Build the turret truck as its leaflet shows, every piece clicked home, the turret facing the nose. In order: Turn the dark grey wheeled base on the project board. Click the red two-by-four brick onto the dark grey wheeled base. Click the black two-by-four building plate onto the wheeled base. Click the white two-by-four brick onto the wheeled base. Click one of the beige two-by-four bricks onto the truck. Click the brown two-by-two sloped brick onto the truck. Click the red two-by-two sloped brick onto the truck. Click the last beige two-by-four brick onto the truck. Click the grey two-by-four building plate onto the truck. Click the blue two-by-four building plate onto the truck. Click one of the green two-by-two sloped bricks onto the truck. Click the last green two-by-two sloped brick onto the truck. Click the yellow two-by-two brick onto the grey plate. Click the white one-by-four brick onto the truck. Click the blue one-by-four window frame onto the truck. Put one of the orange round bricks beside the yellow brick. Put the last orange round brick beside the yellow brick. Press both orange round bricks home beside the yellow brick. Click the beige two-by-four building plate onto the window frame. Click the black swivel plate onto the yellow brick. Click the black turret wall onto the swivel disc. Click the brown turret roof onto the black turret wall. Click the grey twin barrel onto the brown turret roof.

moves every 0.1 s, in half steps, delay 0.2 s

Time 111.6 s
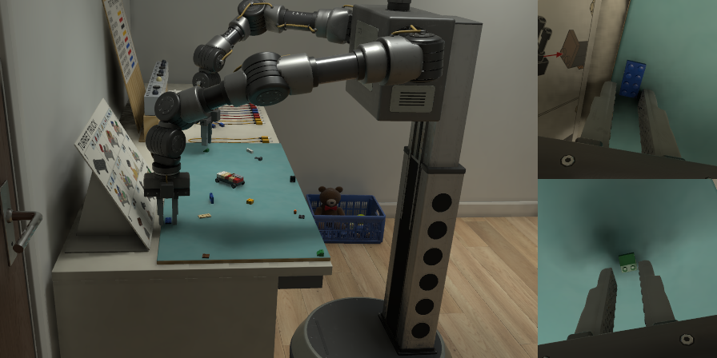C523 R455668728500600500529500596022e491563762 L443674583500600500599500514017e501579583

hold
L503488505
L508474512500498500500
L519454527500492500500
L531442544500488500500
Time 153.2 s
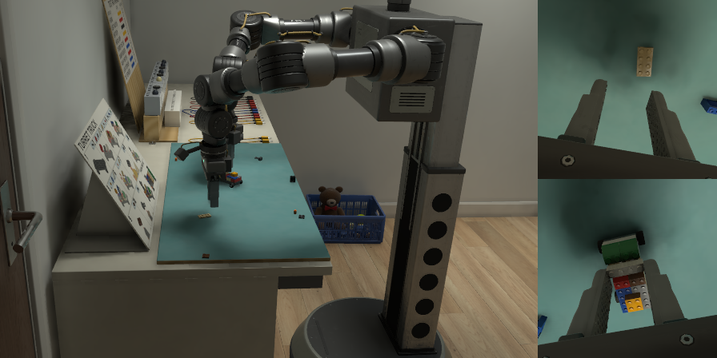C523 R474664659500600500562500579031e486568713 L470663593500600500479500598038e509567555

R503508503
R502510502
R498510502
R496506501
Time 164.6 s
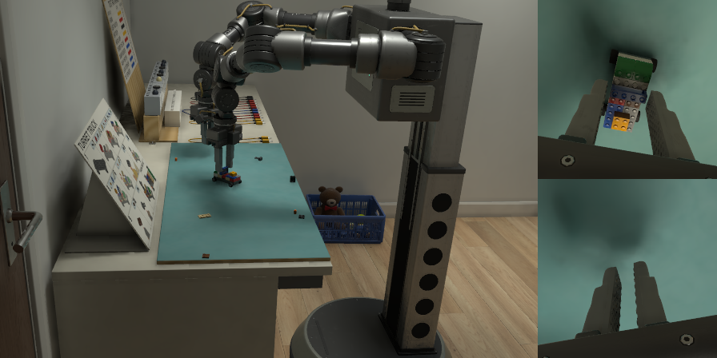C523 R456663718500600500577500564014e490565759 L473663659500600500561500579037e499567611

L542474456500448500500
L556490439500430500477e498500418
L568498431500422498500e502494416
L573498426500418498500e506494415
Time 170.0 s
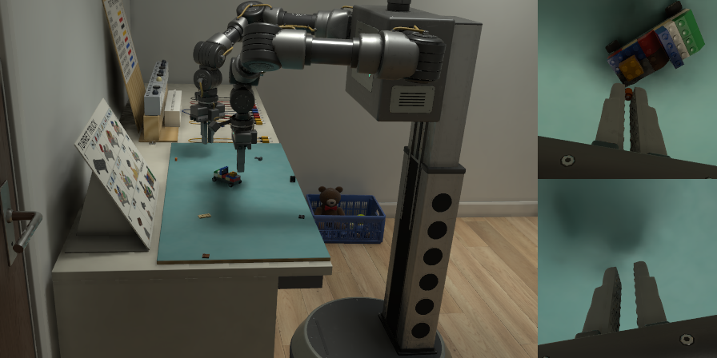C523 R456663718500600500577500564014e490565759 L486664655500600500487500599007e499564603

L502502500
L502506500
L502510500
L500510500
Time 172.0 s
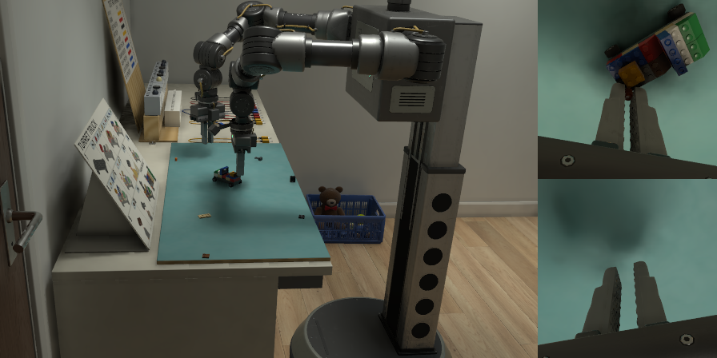C523 R456663718500600500577500564014e490565759 L486666655500600500487500599007e499566603

L495504495
L498506498
L500502498
L502496500
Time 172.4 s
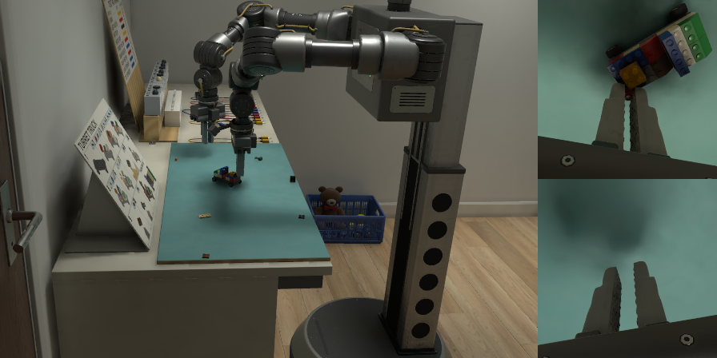C523 R457663718500600500577500564014e490565759 L485667654500600500487500599007e499567603

L500494500
hold
hold
hold
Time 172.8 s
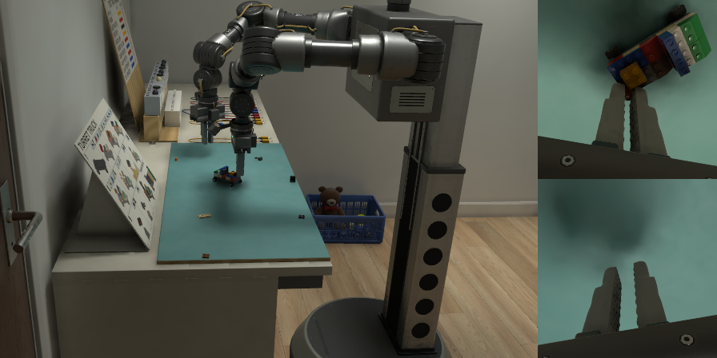C523 R456664718500600500577500564014e490565759 L485666654500600500487500599007e499566603

hold
hold
hold
hold
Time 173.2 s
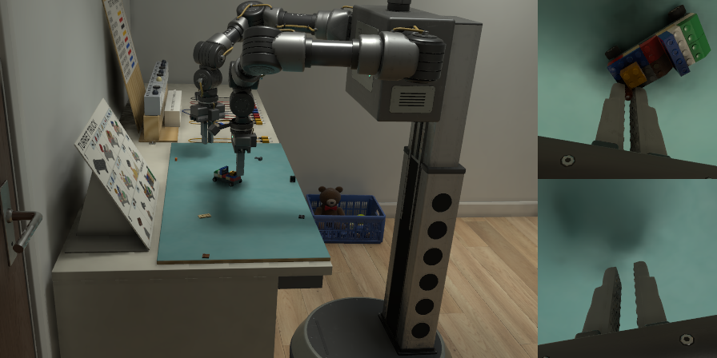C523 R456663718500600500577500564014e490565759 L485666654500600500487500599007e499566603

hold
hold
L500502500
L500504500
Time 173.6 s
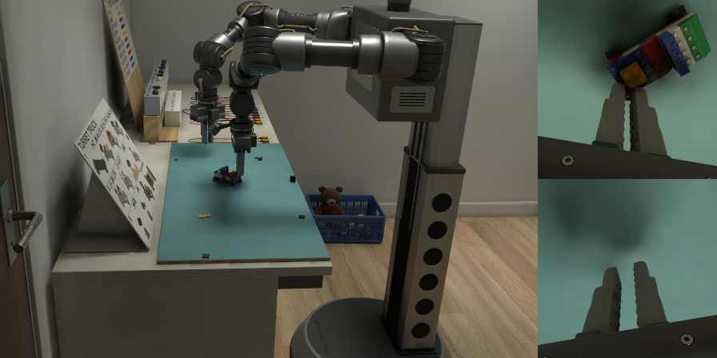C523 R456663718500600500577500564014e490565759 L485666654500600500487500599007e499566603

L500504500
L500502500500500500510
L502500500500500500506
hold
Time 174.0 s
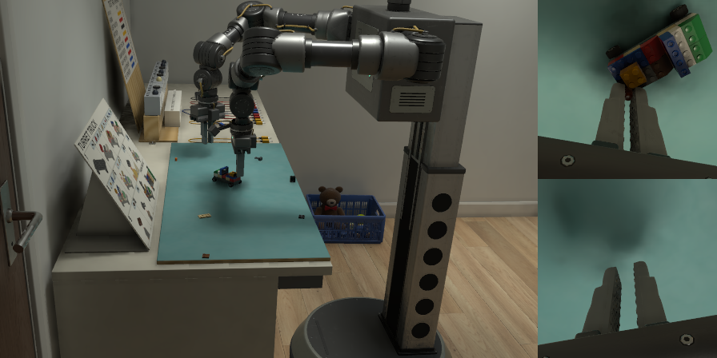C523 R456663718500600500577500564014e490565759 L485667654500600500487500599007e499567603

L500500500
R498500500 L500498500
R492500492 L500488498
R479500483 L499476494500504500500
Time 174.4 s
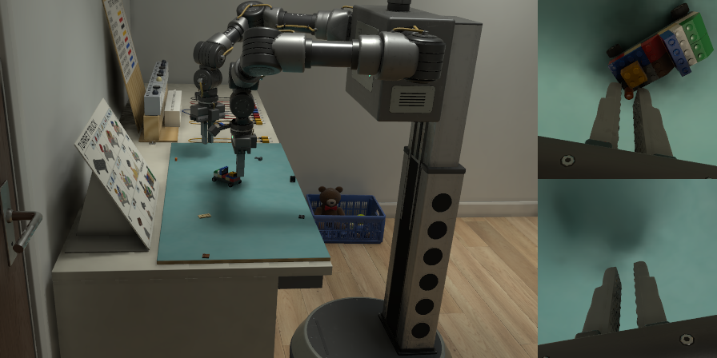C523 R456663718500600500577500564014e490565759 L486667654500600500487500599013e499567603

R458498466 L494466480500512500500
R439498452 L490464461500522500525
R428500443 L483474437500534500500
R428502443 L480488416500546500500
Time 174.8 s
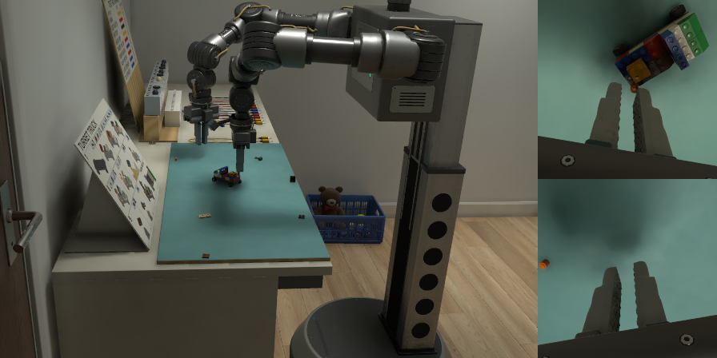C523 R450663713500600500577500564014e488565753 L485661652500600500493500600013e499563601

R441512452 L476496405500554498500
R454520465 L474498402500558498500e511470431
R472520479 L477500401500560500500
R484516490 L477500401500562500500
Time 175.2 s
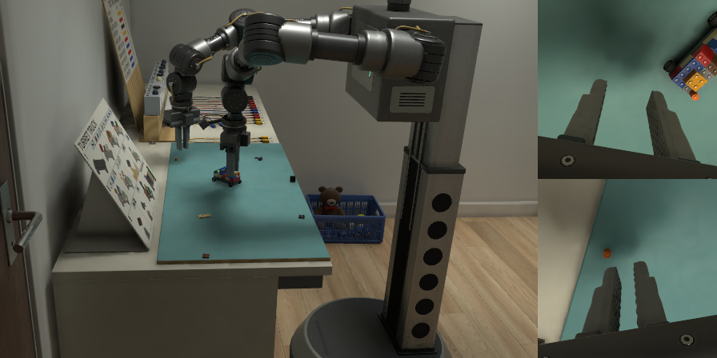C523 R436665702501600500577499564014e485569732 L480659634500600500527500596038e499557588

L475500400500562500500
L474498402502560500500e519500432
R500500500 L477500409500556500500e521506431
L481504418500552500500e519514443
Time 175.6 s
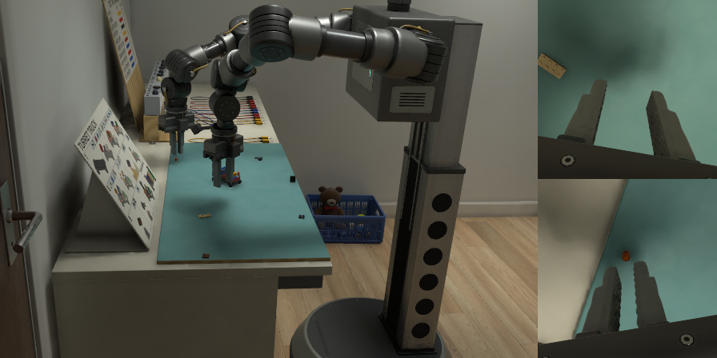C523 R433668700500600500577500564014e485574723 L474659613500600500567500575038e503552574

L483512437500542500500e512518462
L488520452500532500500e508526473
L494522472500518502500e506522481
L497516485500508502500e505520487
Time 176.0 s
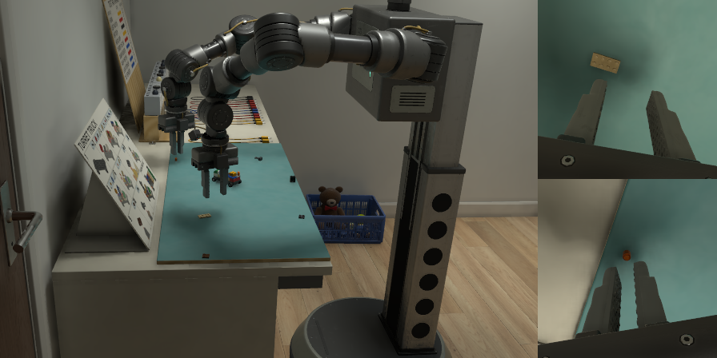C523 R433668700500600500577500564014e485574723 L470661597500600500588499548038e506555562

L499508496500504500500
hold
hold
hold
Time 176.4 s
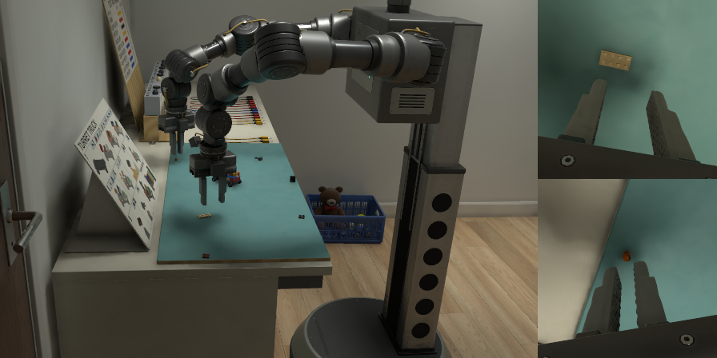C523 R433668700500600500577500564014e485574724 L470664594500600501591500542038e507559559

R500510500
R500520502
R500526502
R500524502
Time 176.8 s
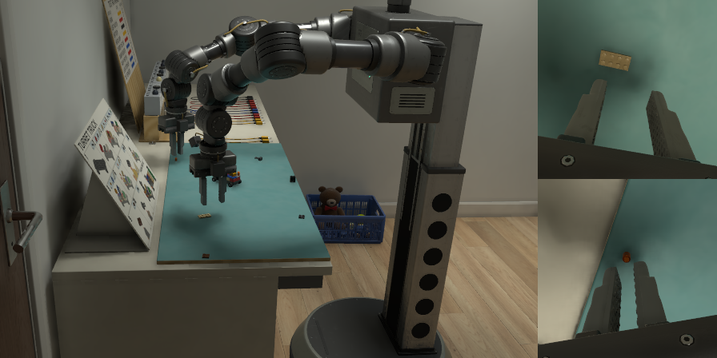C523 R433669700500600500577500564014e485574724 L470663594500600500591500542038e507559559

R500520500
R500512500
R500504498
R500502500
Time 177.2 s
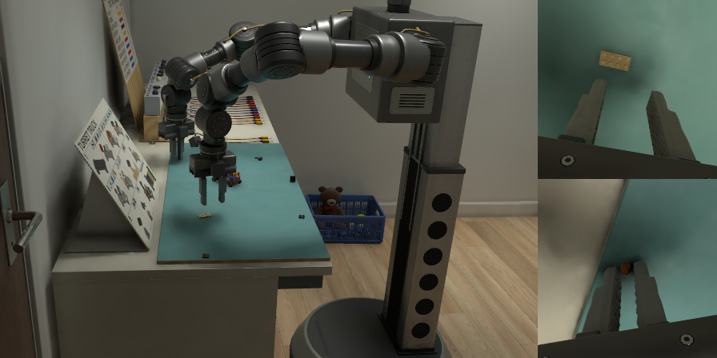C523 R433674700500600500577500564014e485579722 L470664594500600500591500542038e507559559

R500502500500500500486
hold
hold
hold
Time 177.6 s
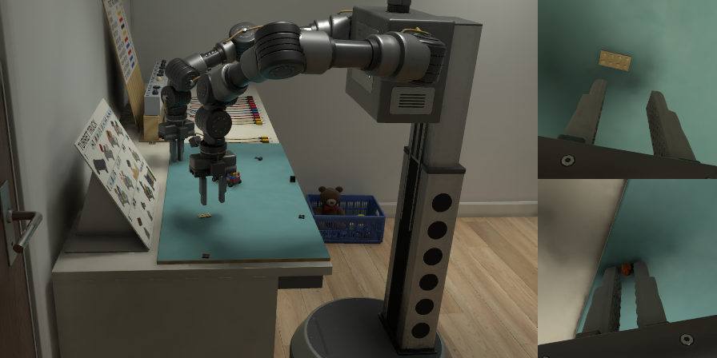C523 R433675700500600500577500564013e486579721 L470664594500600500591500542038e507559559

hold
hold
R502488498
R508474493
R518454481500498500500
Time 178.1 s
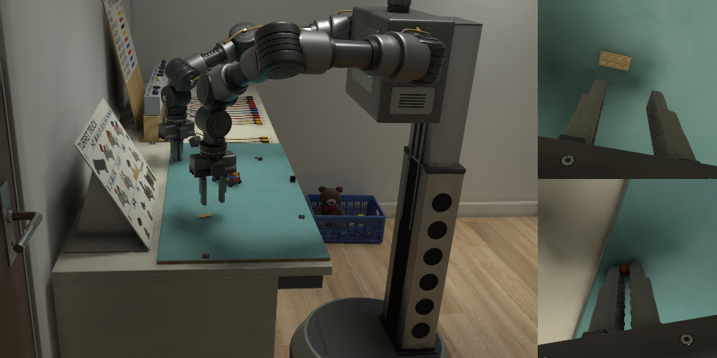C523 R433675700500600500577500564007e486579721 L470664594500600500591500542038e507559559

R532438468500496500500
R548434451500496500500
R559444437500494500500
R566464431500492498500
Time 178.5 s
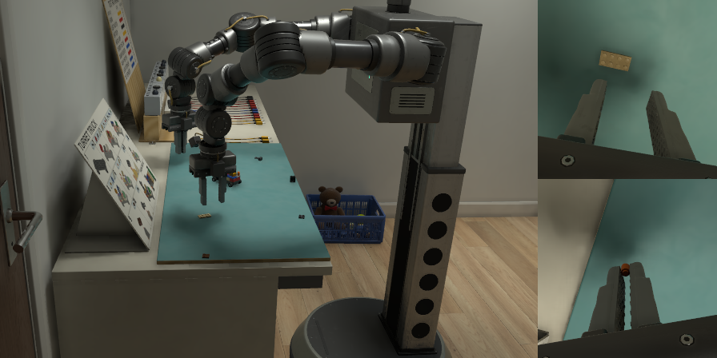C523 R438664695500600500576500565007e485572726 L470664594500600500591500542038e507559559

R569480427500490498500
R570492425500490498500
R570498425498488500500e501494467 Le500500502
R569500427498488500500
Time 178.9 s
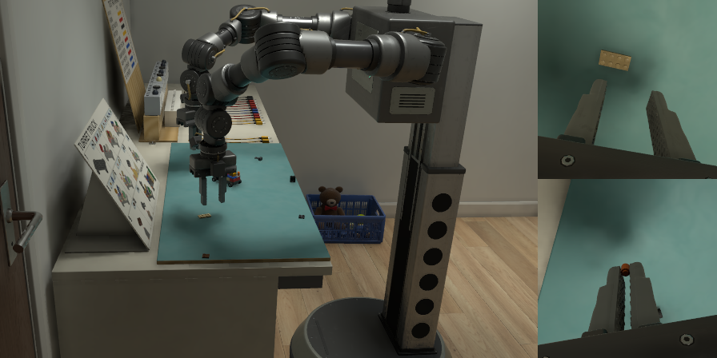C523 R450657683500600500572500569007e485565727 L470664594500600500591500542038e507559559

R569500427500490500500
R569502427500492498500e506488444
R567502429500492498500e509484439
R561506436500492500500
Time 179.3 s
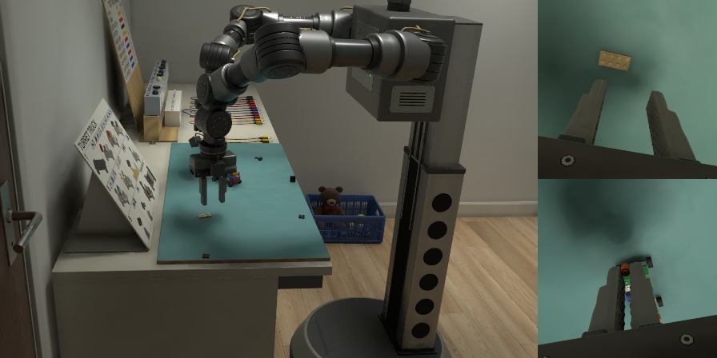C523 R466657665499600500566500575007e485565719 L470664594500600500591500542038e507559559

R553514444500494500500
R542526456498496500500
R532532468498496500500
R518526481
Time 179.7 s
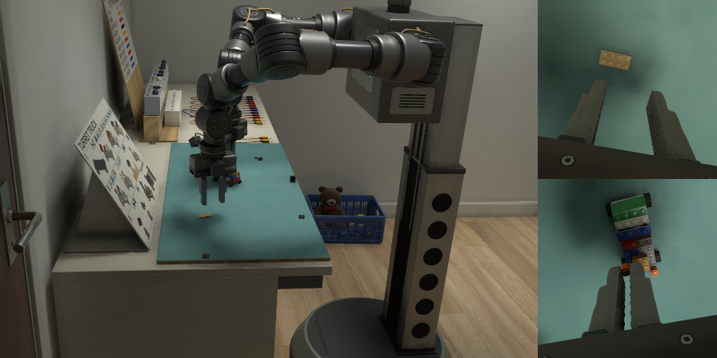C523 R478659651500600500562500578007e487564707 L470663594500600500591500542038e507559559

R508518490
R503508497
hold
hold
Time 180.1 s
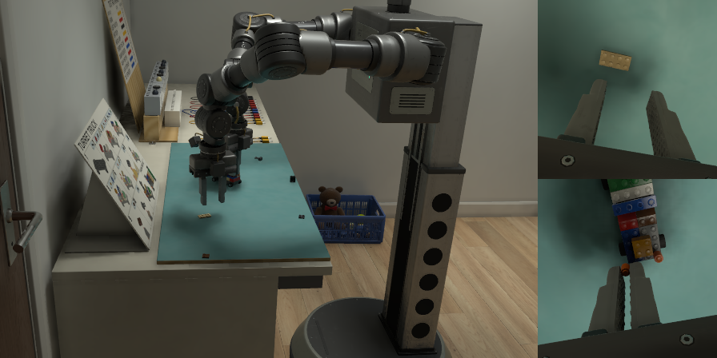C523 R482664648500600500561500579007e488568702 L470664594500600500591500542038e507559559

hold
R500502502
R501506504
R501510504
R500510502
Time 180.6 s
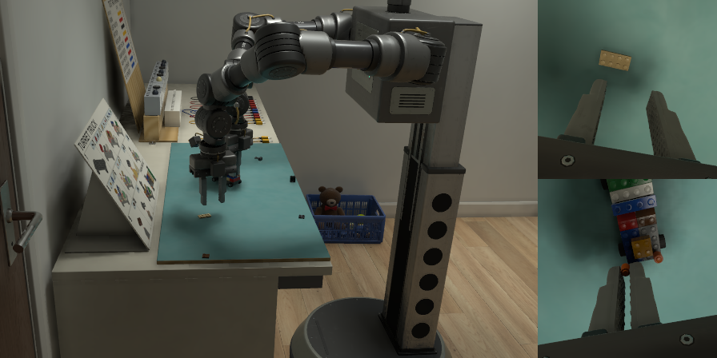C523 R482665648500600500561500579007e488569702 L470664594500600500591500542038e507559559

R500508500
R502506500
R503504503
R505504507
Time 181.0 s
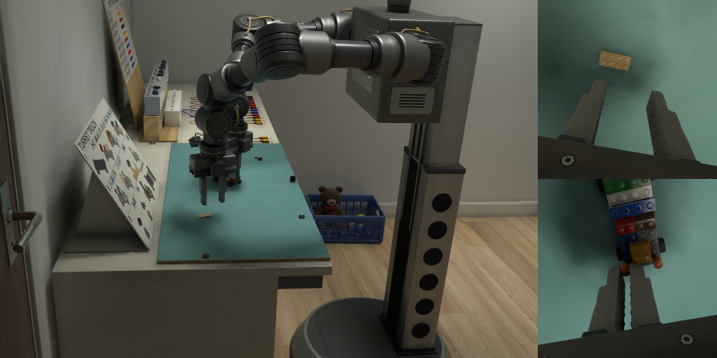C523 R482667648500600500561500579007e488570703 L470664594500600500591500542038e507559559

R505506507
R502506502
R500502500
R498492498
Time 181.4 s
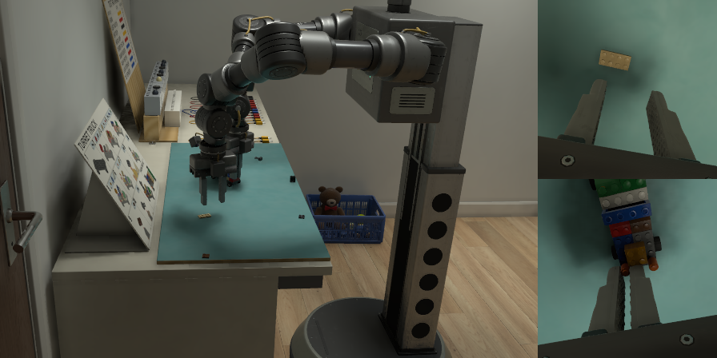C523 R483667649500600500561501579007e488571704 L470663594500600500591500542038e507559559

hold
hold
hold
hold
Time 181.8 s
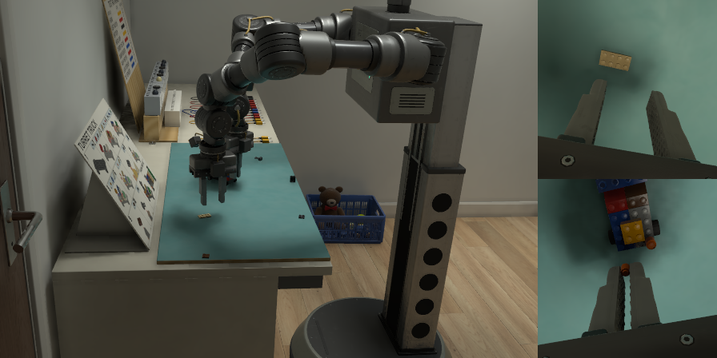C523 R482667649500600500561500579007e488570703 L470664594500600500591500542038e507559559

R500484500
R502466500
R502438500
R500416500e501428504
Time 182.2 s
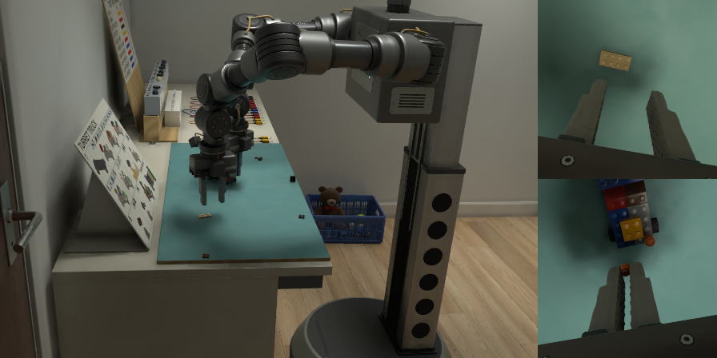C523 R482664649500600500561500579007e488570704 L470664594500600500591500542038e507559559

R500408500e506410499
R502414500e510418500
R502436500e507450504
R500458500
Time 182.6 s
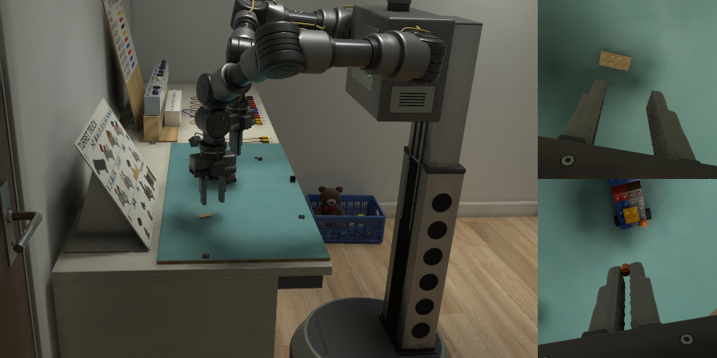C523 R482647649499600500561501579007e488556705 L470664594500600500591500542038e507559559

R498480502
hold
R500500500
hold
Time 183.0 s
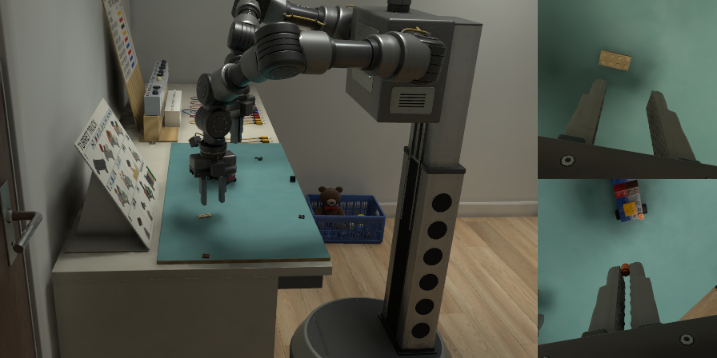C523 R482640649500600500561500579007e489548706 L470664594500600500591500542038e507559559

R500502500
R491510504
R482522508
R477544509500502500500
R479564510
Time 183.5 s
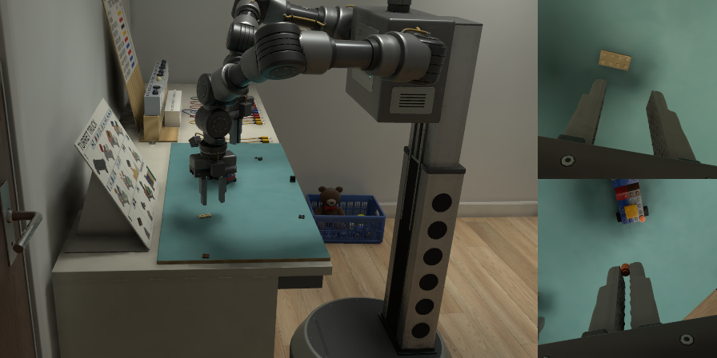C523 R481641649500600500561500579007e489549706 L470663594500600500591500542038e507559559

R489574506
R496570501
R498560500
R500546500
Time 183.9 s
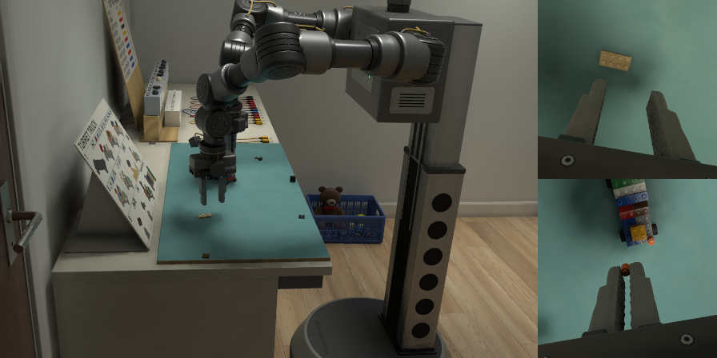C523 R478654651500600500562500579007e488558706 L470664594500600500591500542038e507559559

R502530500
R502518500
R500508500
hold
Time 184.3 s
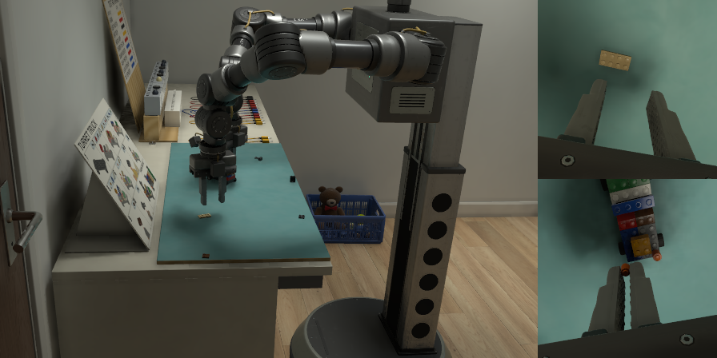C523 R478663651500600500562500579007e487565704 L470664594500600500591500542038e507559559

R500500500
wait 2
R502502500
R503506503
R502510502
R500512500
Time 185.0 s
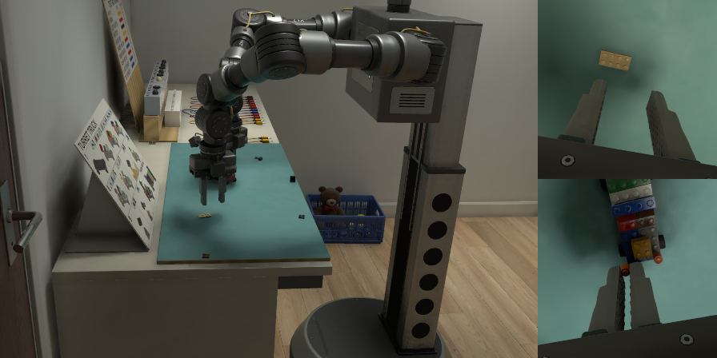C523 R478664651500600500562500579007e487566704 L470664594500600500591500542038e507559559

R500510500
R502506500
R505504505
R507504508
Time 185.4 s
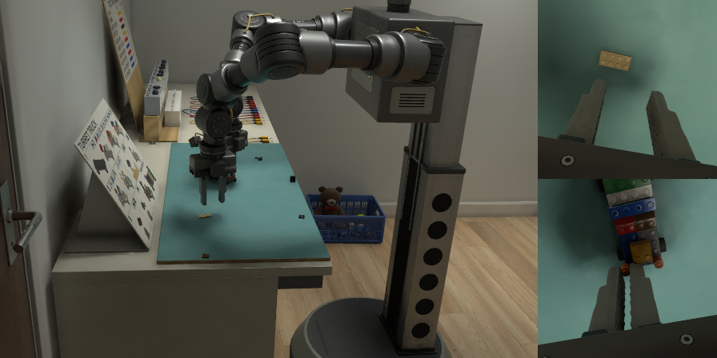C523 R478667651500600500562500579007e488568704 L470664594500600500591500542038e507559559

R503506507
R500506502
R500502500
R500496500
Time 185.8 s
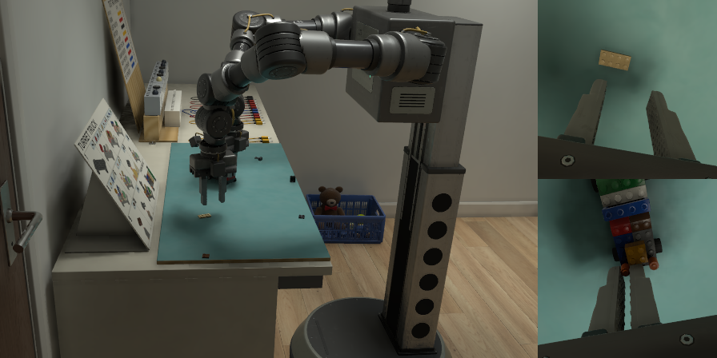C523 R479667652500600499562501579007e487568705 L470663594500600500591500542038e507559559

R500492500
R500496500
hold
hold
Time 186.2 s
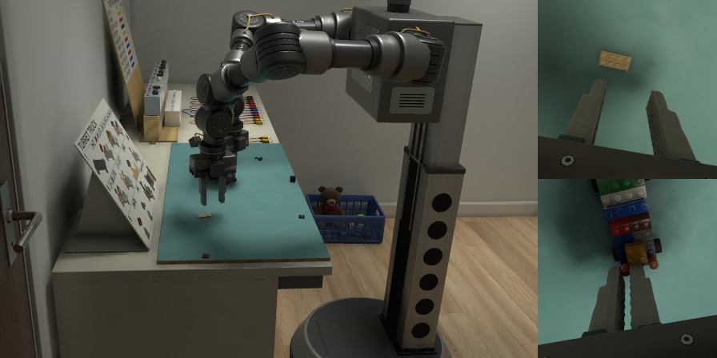C523 R479667652500600500562500579007e487568705 L470664594500600500591500542038e507559559

R498500498
R497502495
R502504498
R505504503e498496500
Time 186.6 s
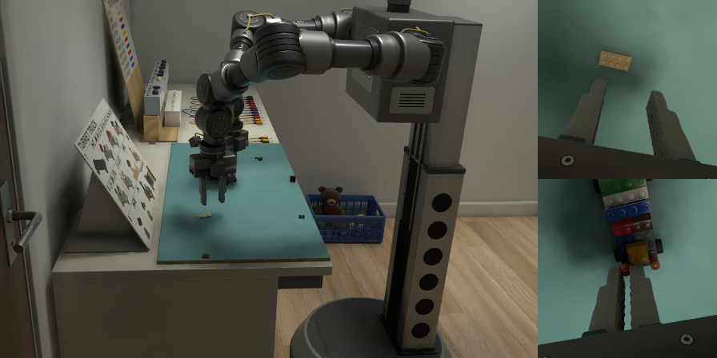C523 R478667652500600500562500579007e487568705 L470664594500600500591500542038e507559559

R505506505
R502506502
R500502502
R500496500
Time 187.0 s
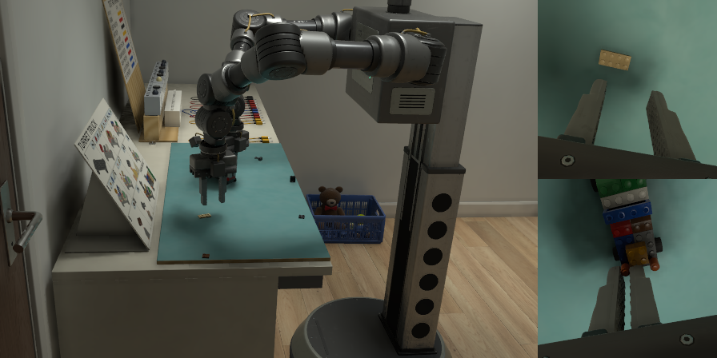C523 R479667652500600500562501579007e487567704 L470663594500600500591500542038e507559559

hold
hold
hold
R500502500
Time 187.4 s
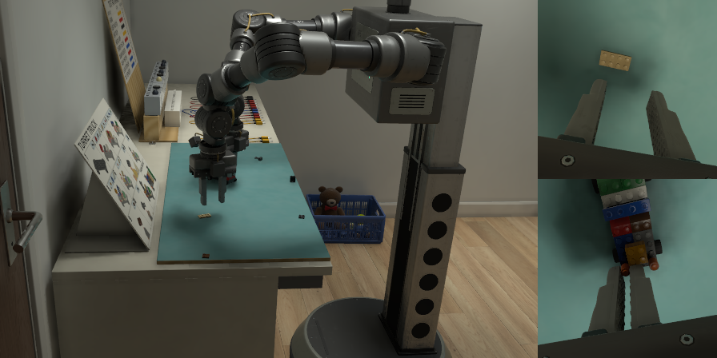C523 R479667652500600500562500579007e487567704 L470664594500600500591500542038e507559559

R500504500
hold
R500502500500500500510
R500502500500500500505
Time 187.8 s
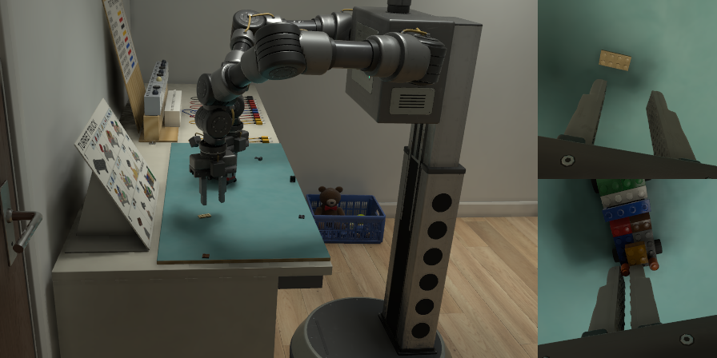C523 R479667652500600500562500579007e487568704 L470663594500600500591500542038e507559559

hold
hold
R500500500
R500488500
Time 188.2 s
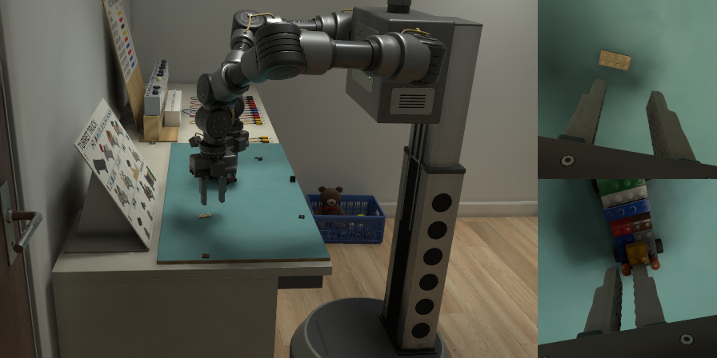C523 R479667652500600500562500579012e487568704 L470663594500600500591500542038e507559559

R500476502
R499480516503500503500
R500492527505502505500
R500498520
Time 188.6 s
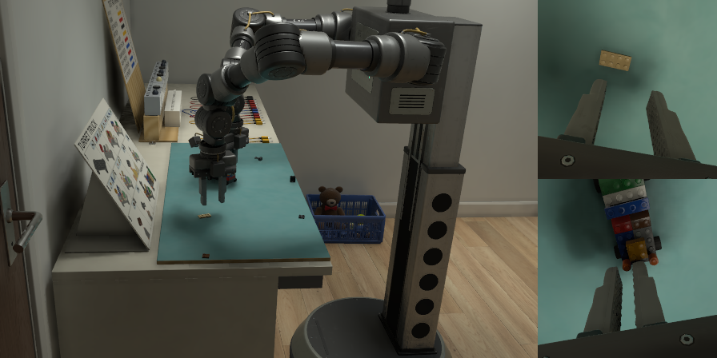C523 R479664652500600500562500579012e487566705 L470664594500600500591500542038e507559559

hold
R500500502
R502500500502500500497
hold
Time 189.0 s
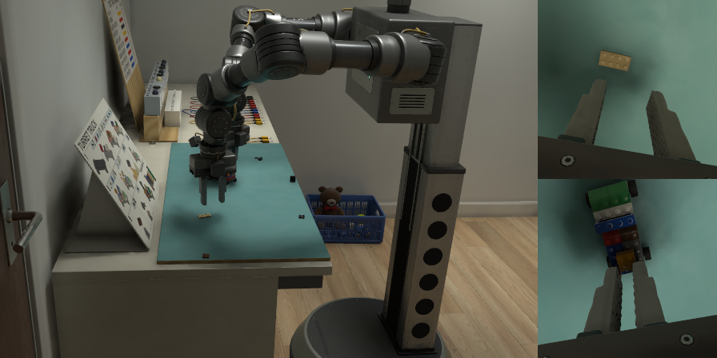C523 R478664656498600502562500578012e487565707 L470664594500600500591500542038e507559559

R500500500
hold
hold
R500506500
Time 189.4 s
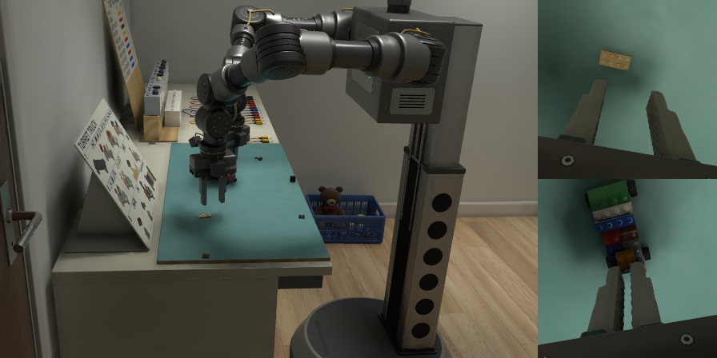C523 R478664656497600503562499578008e487565706 L470664594500600500591500542038e507559559

R500514500
R500516500
R500520500
hold
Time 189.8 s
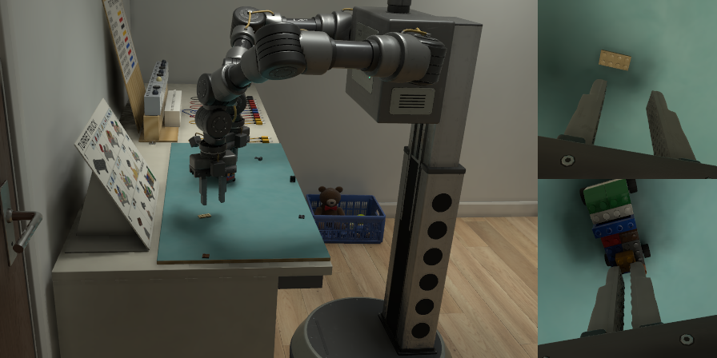C523 R478665656497600503562500578008e487565706 L470663594500600500591500542038e507559559

L496502499
hold
hold
R504498501
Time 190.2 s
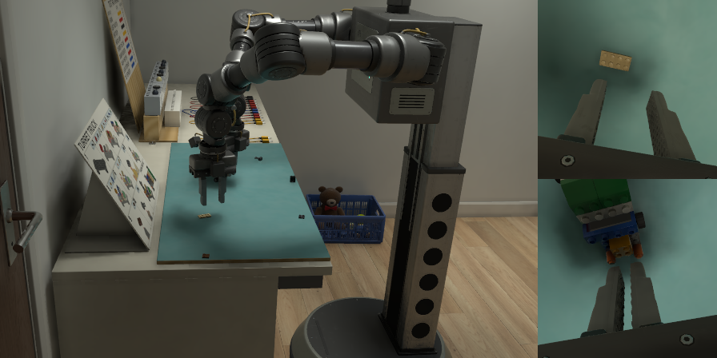C523 R478667655498600503562499578008e487567706 L469664594500600500591500542038e507559559

hold
hold
R502500500
hold
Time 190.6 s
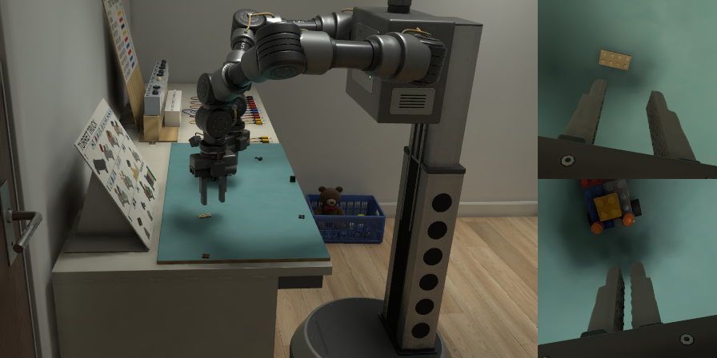C523 R479667656497600503562499578008e487567706 L470663594500600500591500542038e507559559

hold
hold
hold
R500498500497500497500
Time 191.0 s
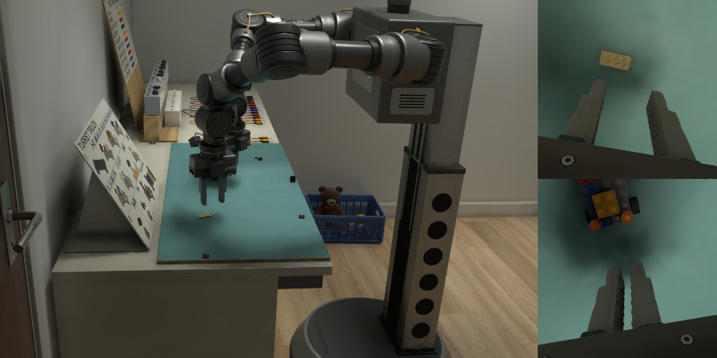C523 R479667656497600503562499578008e487567706 L470663594500600500591500542038e507559559

R502496498495500495506
R502486500
R500476500
R500480500
